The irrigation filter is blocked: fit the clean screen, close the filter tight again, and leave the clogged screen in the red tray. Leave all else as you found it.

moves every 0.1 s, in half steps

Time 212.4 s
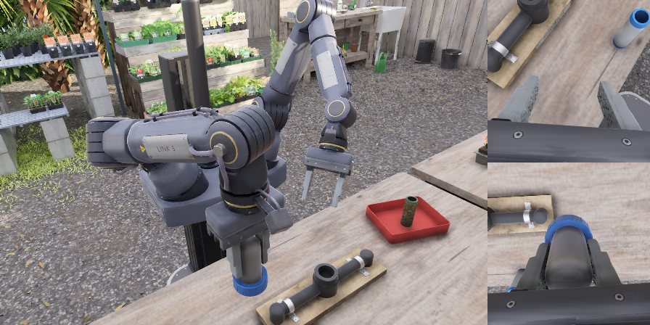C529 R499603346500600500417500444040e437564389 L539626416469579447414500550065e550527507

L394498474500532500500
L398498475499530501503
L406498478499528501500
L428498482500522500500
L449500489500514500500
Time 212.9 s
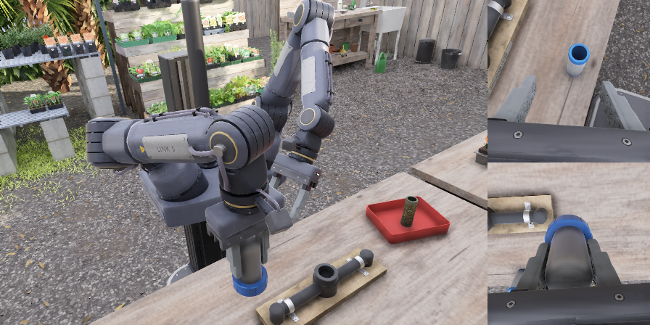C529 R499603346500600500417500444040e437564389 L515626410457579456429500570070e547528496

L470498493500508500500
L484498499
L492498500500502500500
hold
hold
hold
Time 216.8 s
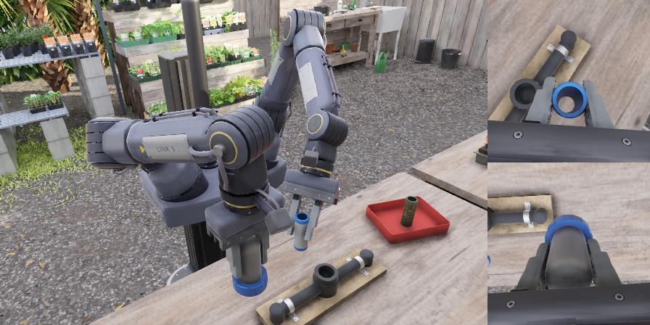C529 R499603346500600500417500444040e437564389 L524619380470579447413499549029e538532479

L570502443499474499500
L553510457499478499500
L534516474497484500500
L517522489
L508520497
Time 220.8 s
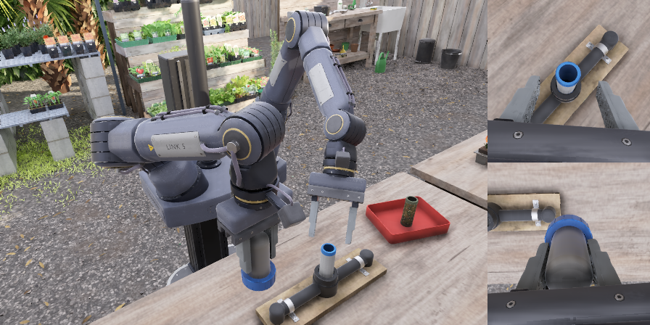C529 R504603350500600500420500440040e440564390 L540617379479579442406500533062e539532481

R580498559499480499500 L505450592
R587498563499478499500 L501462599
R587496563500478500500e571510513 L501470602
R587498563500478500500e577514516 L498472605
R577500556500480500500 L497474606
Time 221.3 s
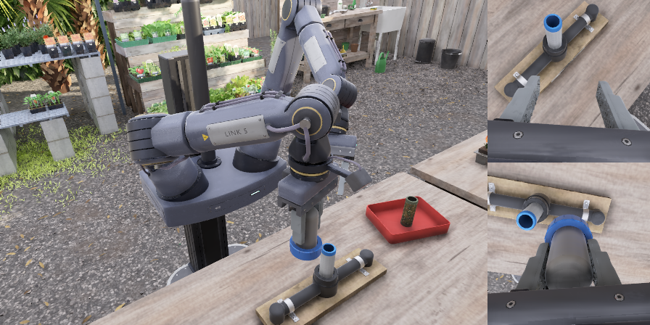C529 R527603365500600500434500425040e457565393 L541607405479578441406500533062e539523508

R564504549500482500500 L495476605
R543514534499488499500 L497478592
R526528520499494499500 L496482575
R510538510 L496486555
R503542506 L497492534
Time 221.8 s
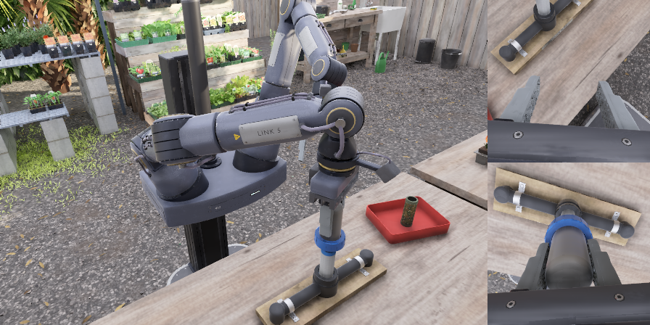C529 R538607373500600499441499419040e465568396 L540602427479578442406500533062e541524533

R499544501 L497496517
R497546500 L497496509
R497556500e491530480
R499562501 L497498503
R499554501
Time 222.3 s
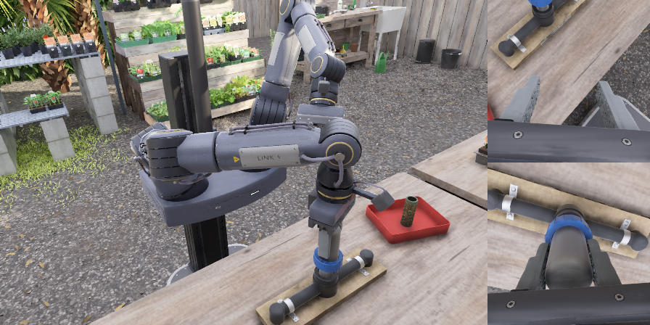C529 R538623373500600500441500419040e463574391 L540601430479579442406500534062e541525536

R499538501
R499526501
R497520503
R497516503
R497510500
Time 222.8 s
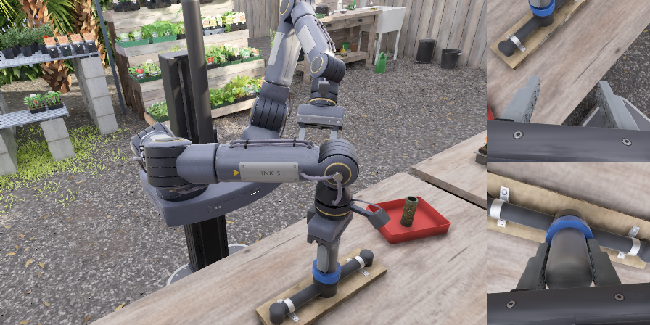C529 R538631373500600499441500419040e462577390 L540601430479579442406500534062e541525536

hold
hold
R499500501
hold
L497498500
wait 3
R499500501500500500529
hold
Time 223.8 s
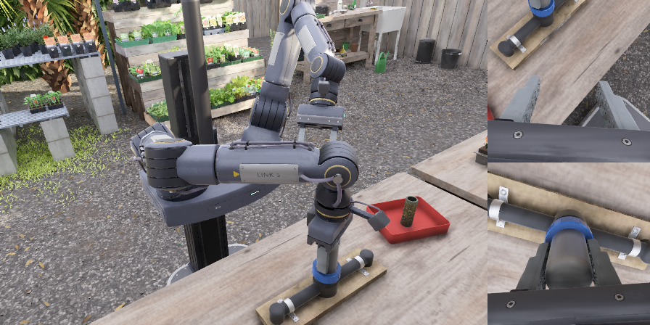C529 R538632373500600500441500419042e462577390 L540601430479579442406500534062e541525536

hold
hold
hold
hold
R497504500
R499514501
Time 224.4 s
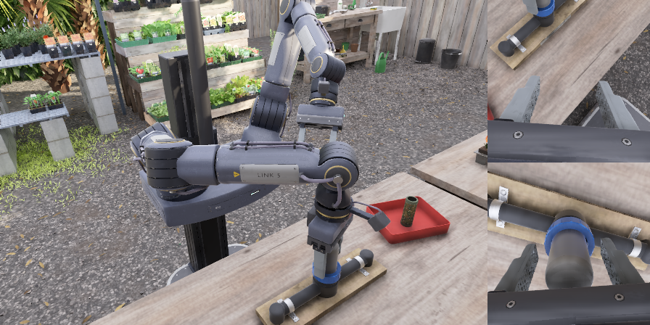C529 R538632373500600500441500419069e462577390 L540601430479579442406500534062e541525536

R499520501
R499522501
R499516501
R500508503
hold
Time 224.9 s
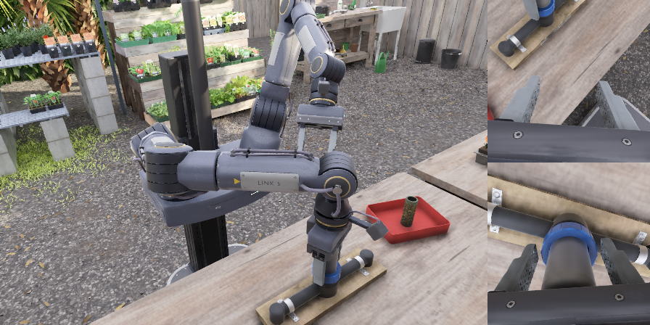C529 R538637373500600500441500419069e462579389 L540601430479579442406500534062e541525536

R499498501
R499498501500498500473
hold
R499498501
hold
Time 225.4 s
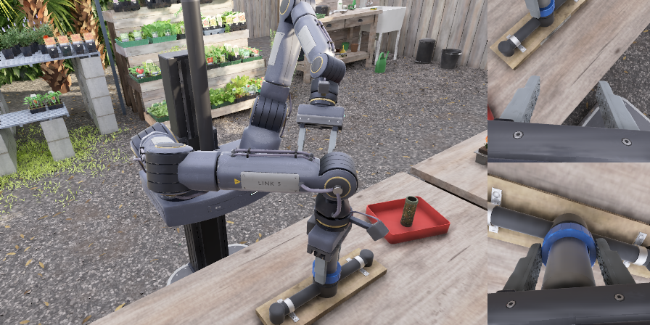C529 R538637373500600500442500419057e462579389 L540601430479579442406500534062e541525536

hold
hold
R500498503501524499500
R500500503501566499500e501500501
R500500503500596500500
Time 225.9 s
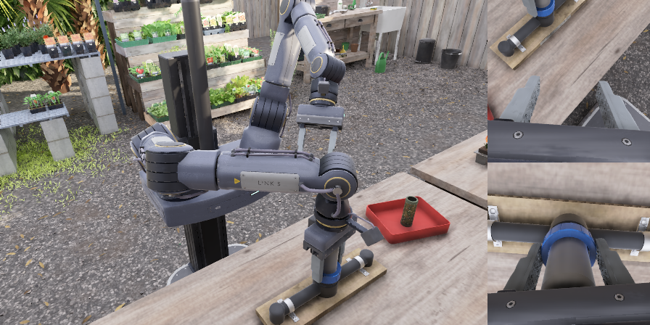C529 R538637373500600500420499441056e462579389 L540601430479579442406500534062e541525536

R500500503500604500500e500498503
R500500503501606499500
R500500503501606499500 L499500501
R500500503499606499500
R501500504499604499500e503494503
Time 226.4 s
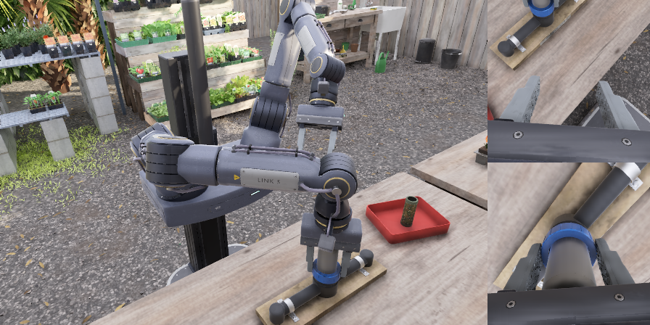C529 R538637373499600500406499533056e462576390 L540601430479579442406500534062e541525536

R501500504500606500500
R501500504500606497500
R501500504499608499500
R503500503499608499500e504492504
R503500503499606499500
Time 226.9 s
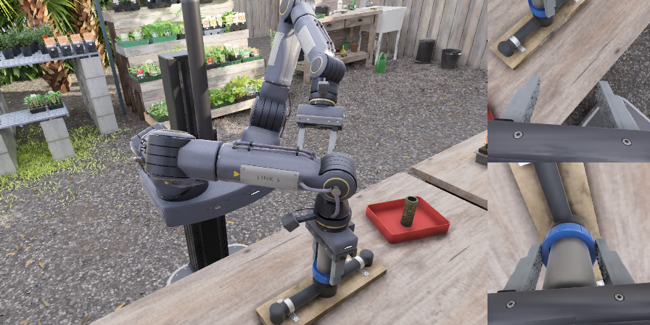C529 R538637373499600500465500594056e462573391 L540601430479579442406500534062e541525536

R503500503499606499500
R503500503499606499500
R503500503499606499500e506492506
R504500501499606499500
R503500500499606499500
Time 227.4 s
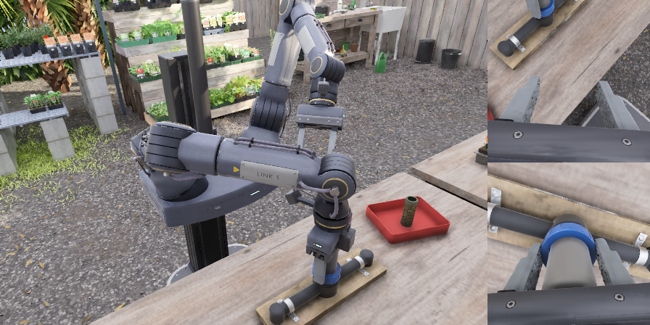C529 R538637373500600501558500581056e463570393 L540601430479579442406500534062e541525536

R503500500499606499500
R503500500500606500500e506490508
R503500500500606500500
R503500500499606501500
R501500499499606501500e507490510
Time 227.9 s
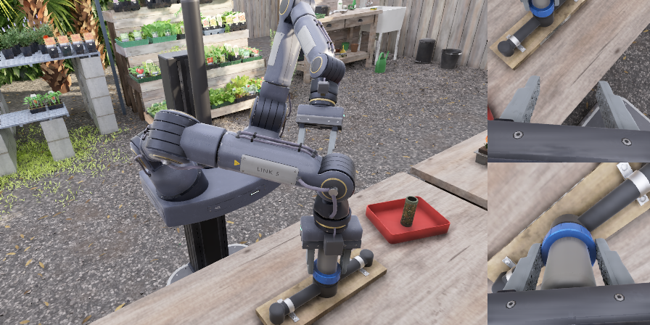C529 R538638374500600501599500487056e464566396 L540601430479579442406500534062e541525535

R500500500499606501500
R500500500499606501500
R500500500500606500500
R500500500500604500500e510492510
R500500500500608500500
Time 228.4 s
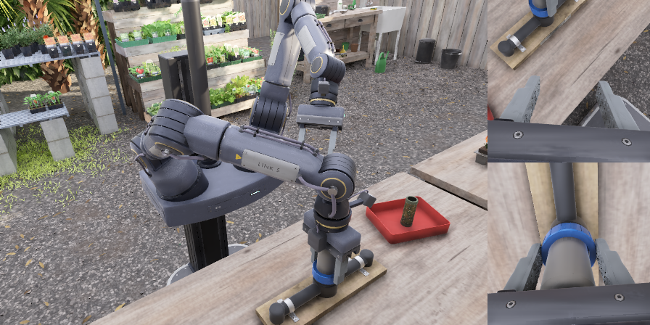C529 R538638373500600500553500415056e466562399 L540601430479579442406500534062e541525535

R499500501500604500500
R499500501500604500500e509492511
R499500501500584500500
R499500501500542500500
hold
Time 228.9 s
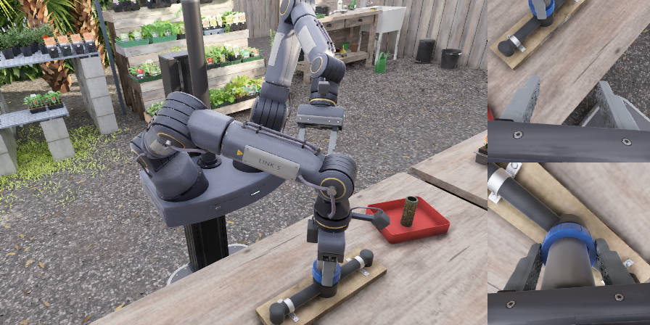C529 R538638373500600500479500402056e467560402 L540601430479579442406500534062e541525536

hold
R499500501500500500513
hold
hold
hold
R499498501500492500500
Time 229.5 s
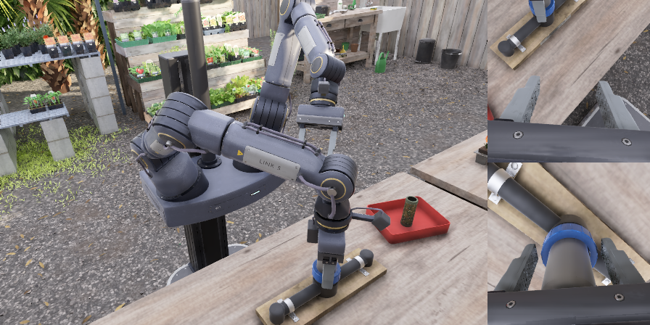C529 R539638373500600500479500402069e468560402 L540601430479579442406500534062e541525536

R499498501500456500500
R497498500500416500500
R497498500500398500500
R499498501500396500500e491518483
R499498501500392500500
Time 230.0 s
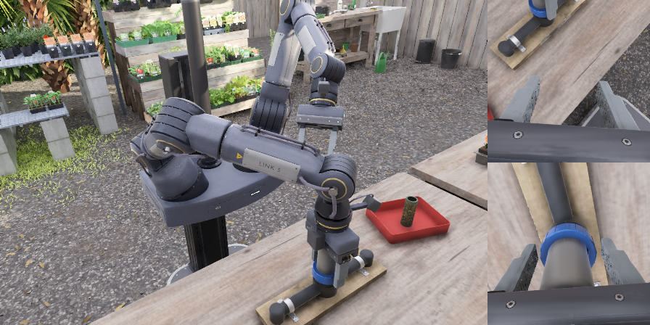C529 R539638373500600500548500412069e466563399 L540601430479579442406500534062e541525536

R497498500500392500500
R497498503500396500500
R497498503500396500500e494518486
R499498501500394500500
R499498501500394500500
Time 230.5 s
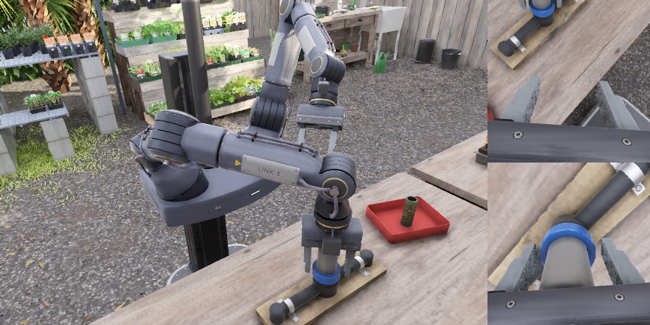C529 R538638373500600500600500493069e464566396 L540601430479579442406500534062e541525536

R499498501500394500500
R499498501500392500500e497518489
R499498501500394500500
R497498500500394500500
R499498501500394500500e497518492
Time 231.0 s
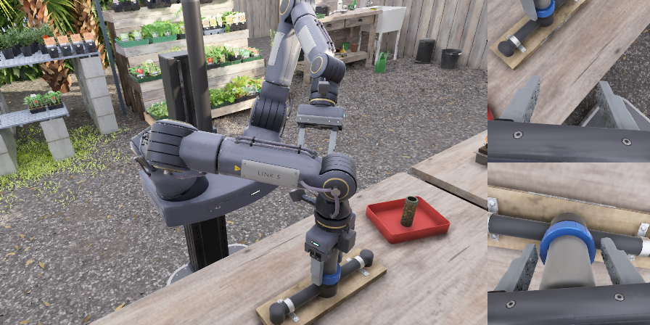C529 R538637373500600500561500579069e463570394 L540601430479579442406500534062e541525536

R499498501500394500500
R499500501500392500500
R499498501500392500500
R499498501500394500500e499516493
R499498501500394500500
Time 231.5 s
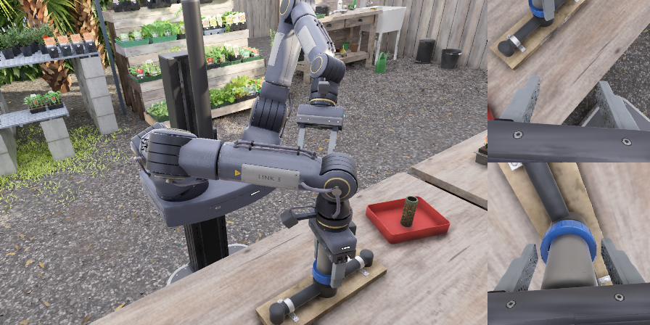C529 R538637373500600500467500594069e463573392 L540601430479579442406500534062e541525536

R497498500499392499500
R499498501499392499500e499514493
R499498501500394500500
R499498501500394500500
R499498501500392500500e500516494
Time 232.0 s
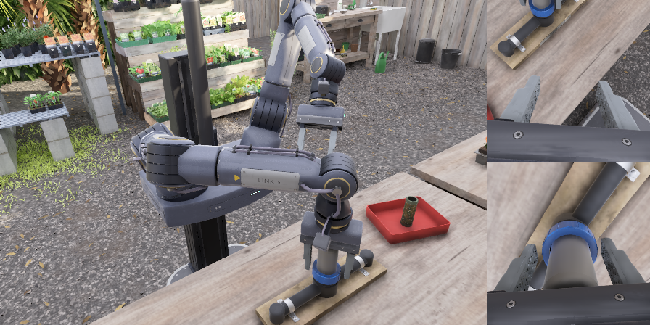C529 R538637373500600500403500524069e462576390 L540601430479579442406500534062e541525536

R499498501500400500500
R497498500500438500500
R497498500
R499498501499496499500
R499498501500500500472
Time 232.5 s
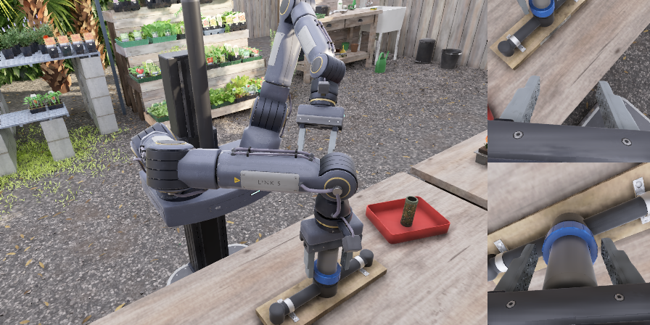C529 R538637373500600500403500476069e462578389 L540601430479579442406500534062e541525536

hold
hold
hold
hold
hold
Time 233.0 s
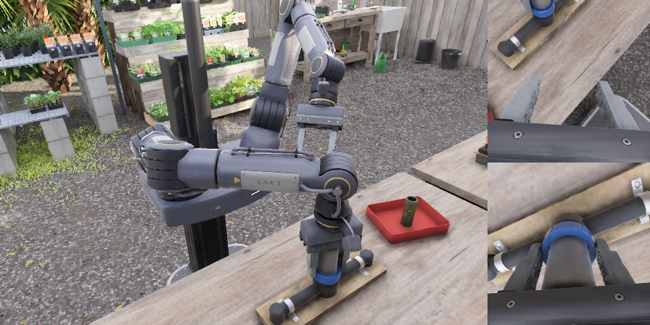C529 R538637373499600500403499477057e462578390 L540601430479579442406500534062e541525536

R500500503499506499500
R500500503499544499500
R500500503499584499500e501496501
R500500503500602500500
R501500501500604500500
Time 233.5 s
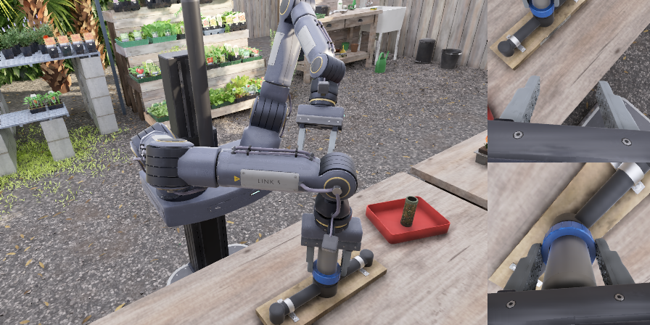C529 R538637373499600500404499528056e462577390 L540601430479579442406500534062e541525536

R501500501499606499500
R501500501499606499500e501492504
R501500501500608500500
R501500501499606499500
R501500501499606499500e503490506
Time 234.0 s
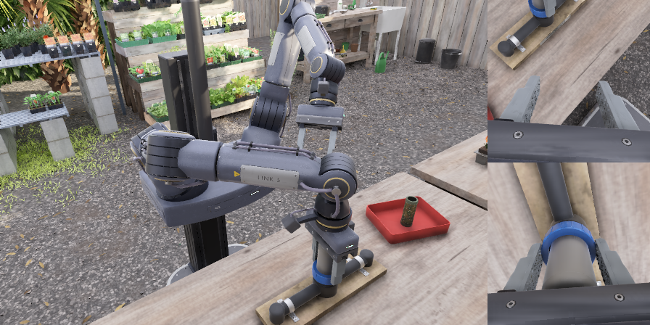C529 R538637373499600500470500595056e462573392 L540601430479579442406500534062e541525535

R501500501500606500500
R501500501499606499500
R501500501499608499500e504488507
R501500501500608500500
R501500501500608500500
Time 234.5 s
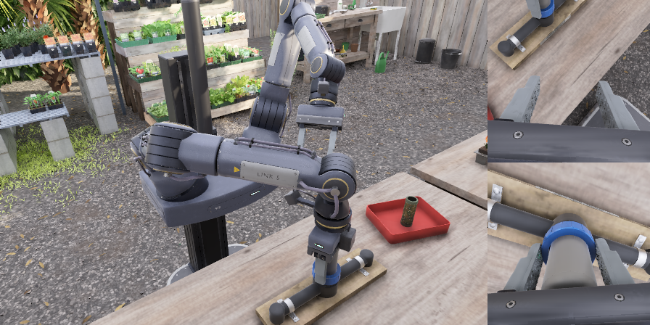C529 R538637373500600501563500578056e463570393 L540601430479579442406500534062e541525536

R501500501499608499500e504488507
R501500501500606500500
R501500501500606500500
R501500501499608501500e507488510
R501500501499606501500
